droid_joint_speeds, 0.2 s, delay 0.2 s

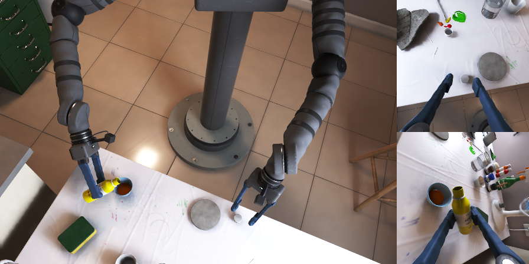R joints 28 64 -44 82 -104 27 -94, 649 -474 815, 75 24 -62, 66 -17 73, 36. L joints 62 4 -63 47 -143 70 154, 736 -23 803, 34 -32 -88, -69 -73 0, 52. Camera 1005 -249 1837, -48 8 -88, 6 100 6

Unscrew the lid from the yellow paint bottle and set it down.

[-0.02, -0.03, -0.01, 0.09, -0.80, -0.08, 0.18, 0.79, -0.21, 0.64, 0.25, 1.01, 0.01, -0.04, 0.21, 0.58]
